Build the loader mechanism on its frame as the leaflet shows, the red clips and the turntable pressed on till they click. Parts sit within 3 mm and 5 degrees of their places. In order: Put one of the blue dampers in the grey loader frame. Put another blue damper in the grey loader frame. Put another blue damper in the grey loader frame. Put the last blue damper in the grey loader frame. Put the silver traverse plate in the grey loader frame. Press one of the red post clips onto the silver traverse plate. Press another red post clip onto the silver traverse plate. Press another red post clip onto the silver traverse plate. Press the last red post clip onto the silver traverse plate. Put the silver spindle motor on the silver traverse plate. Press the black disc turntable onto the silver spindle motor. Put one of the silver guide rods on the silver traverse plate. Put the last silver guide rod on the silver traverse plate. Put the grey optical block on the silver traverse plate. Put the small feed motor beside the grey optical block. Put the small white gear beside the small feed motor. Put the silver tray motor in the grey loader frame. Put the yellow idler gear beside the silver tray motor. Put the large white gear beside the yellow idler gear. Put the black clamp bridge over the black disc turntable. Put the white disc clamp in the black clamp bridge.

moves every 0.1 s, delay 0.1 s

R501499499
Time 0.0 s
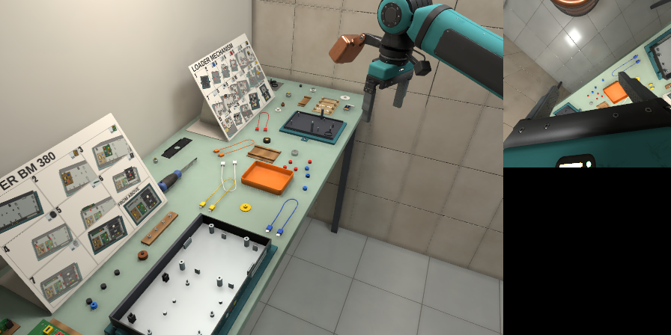C536 R576611455500600500420500439110

B502499500
B508497500
B518494500
B527490500
B536486500
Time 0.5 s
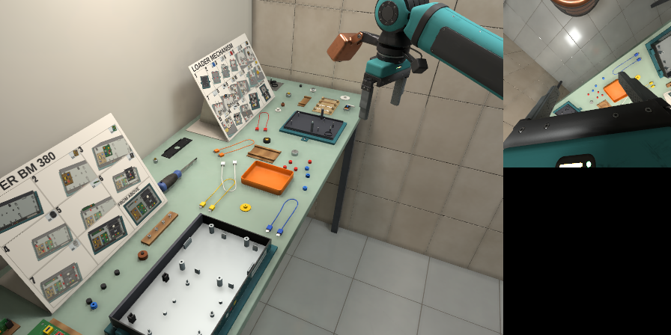C536 R575611459500600500420500440110

B544483500
B551481500
B557479500
B562477500
B567476500
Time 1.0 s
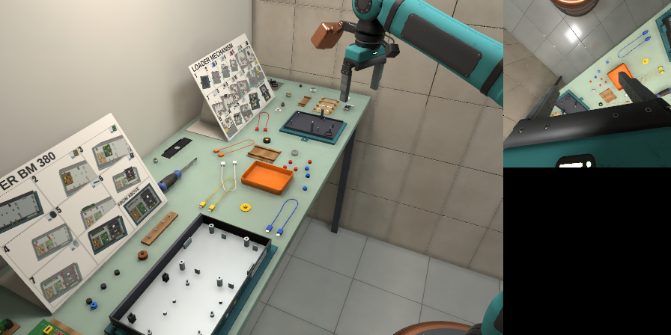C536 R567611484500600500420500440110

B570475500
B571474500
B571473500
B570473500
B569474500
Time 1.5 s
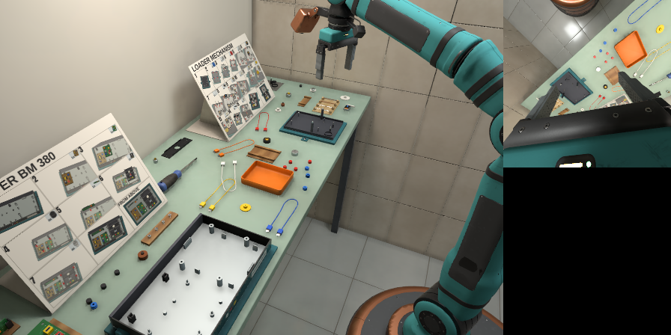C536 R557611520500600500420500439110

B565476500
B561478500
B555480500
B548482500
B540485499
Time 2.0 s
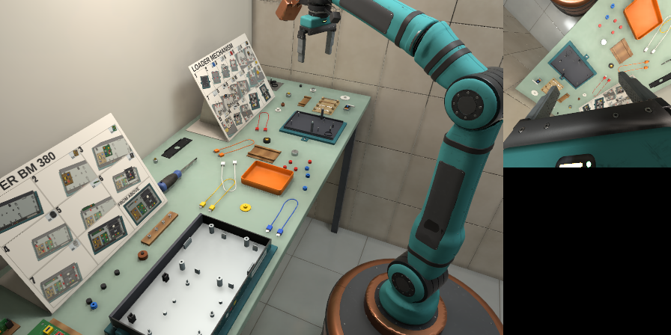C536 R547611551500600500420500440110

B532488499
B524491500
B515494501
hold
hold
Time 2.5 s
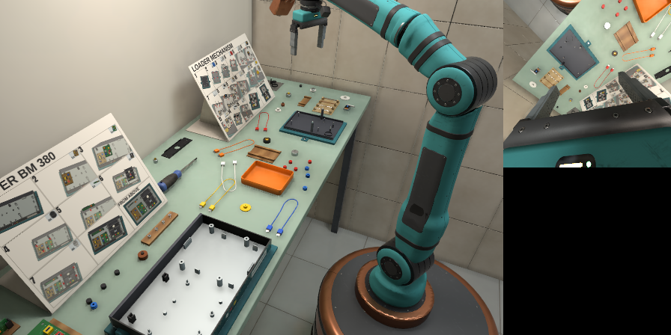C536 R543611564500600500420500440110

hold
hold
hold
hold
hold
R501505494500500500460
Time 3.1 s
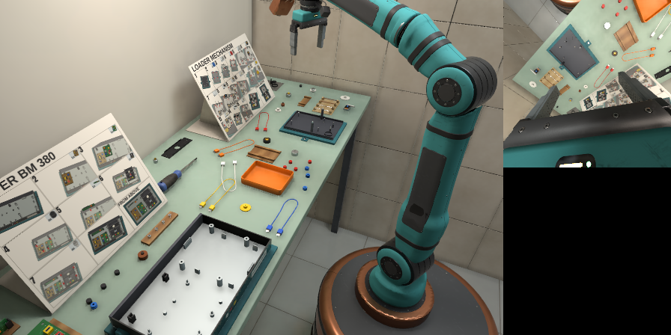C536 R543611564500600500420500440110

R500512488500500500460
R500526476500500500460
R500539464500500500460
R500551454500499500464
R500558448
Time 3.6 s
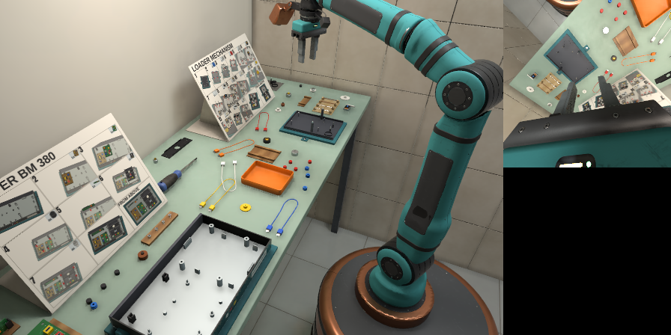C536 R543619557500600500420500439031

R500562445
R500564445
R500565444
R500564444
R501562441500499501500
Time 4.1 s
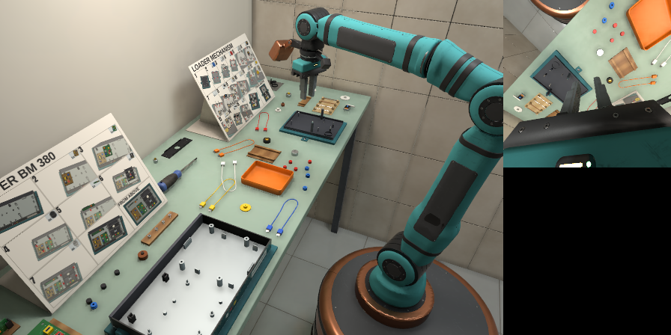C536 R543643537501600500421501439026

R501559439
R501555436
R500551436
R500551447
R500550462
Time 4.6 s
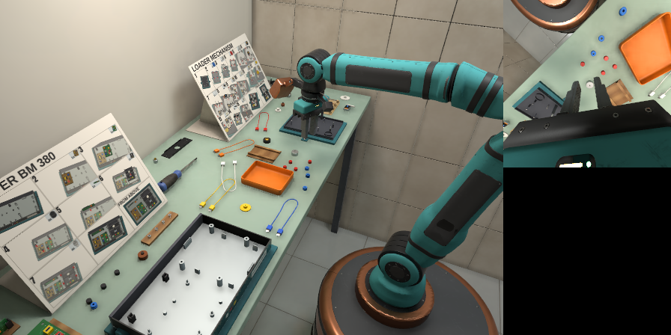C536 R543666513500600500421501438026

R501543478
R501532489
R501518495
hold
R500502499500499500500
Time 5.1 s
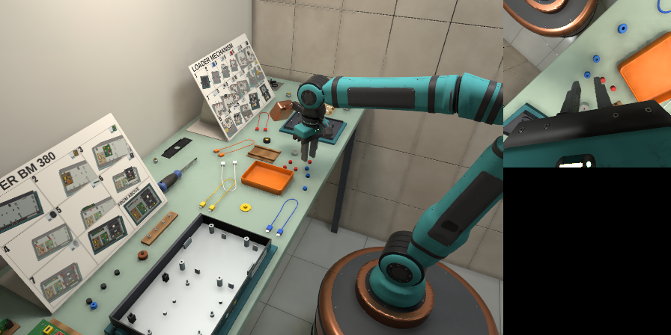C536 R544680506500600500421500438026

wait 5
R501499499
hold
R501498499
hold
hold
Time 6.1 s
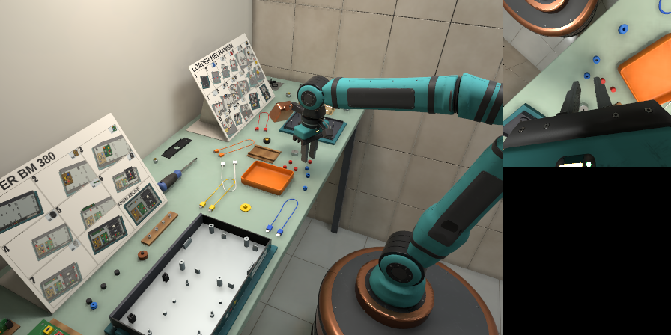C536 R544680506500600500422500437026

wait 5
R501506499
R501514499
R501523499
R501526499
R501524499
